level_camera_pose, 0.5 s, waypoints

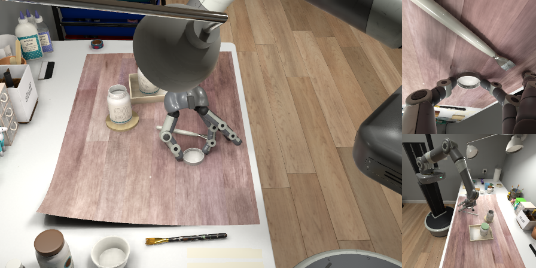R -19 843 903, 13 89 -43, 95 1 31, 51, tips 0 -39 176, 30 115 164, 0 35 178, -30 117 164. Camera 1607, 0 66 75, 100 0 0
R495711476513589457595501531051t500500500i500500500m500500500r500500500

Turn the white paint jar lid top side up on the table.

R495705477513595470593498535036t500504499i500485510m500494499r500489507
